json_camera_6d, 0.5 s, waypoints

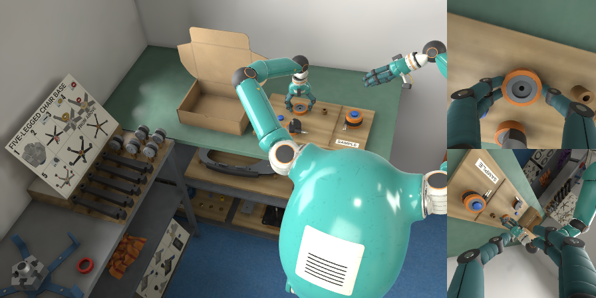R 534 -242 1668, -70 34 63, -68 -2 -74, 36, tips 0 -27 146, 12 26 146, -12 26 147. L 332 -180 1992, 13 66 74, 97 7 -23, 58, tips 0 39 145, 12 -36 146, -12 -36 147. Base. Camera 1431, -12 -66 -74
{"right": {"position": [0.534, -0.242, 1.668], "rotation": [0.242, 0.939, -0.244, -0.677, -0.017, -0.736], "gripper": 0.036, "thumb": [0.000, -0.027, 0.146], "index": [0.012, 0.026, 0.146], "middle": [-0.012, 0.026, 0.147]}, "left": {"position": [0.332, -0.180, 1.992], "rotation": [0.204, -0.744, 0.636, 0.970, 0.068, -0.232], "gripper": 0.058, "thumb": [0.000, 0.039, 0.145], "index": [0.012, -0.036, 0.146], "middle": [-0.012, -0.036, 0.147]}, "base": [0.000, 0.000, 0.000]}

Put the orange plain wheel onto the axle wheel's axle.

{"right": {"position": [0.534, -0.242, 1.668], "rotation": [0.242, 0.939, -0.243, -0.677, -0.017, -0.736], "gripper": 0.037, "thumb": [0.000, -0.027, 0.146], "index": [0.012, 0.026, 0.147], "middle": [-0.012, 0.027, 0.146]}, "left": {"position": [0.324, -0.208, 1.955], "rotation": [0.205, -0.744, 0.636, 0.970, 0.068, -0.233], "gripper": 0.042, "thumb": [0.000, 0.023, 0.142], "index": [0.012, -0.023, 0.144], "middle": [-0.012, -0.023, 0.145]}, "base": [0.000, 0.000, 0.000]}
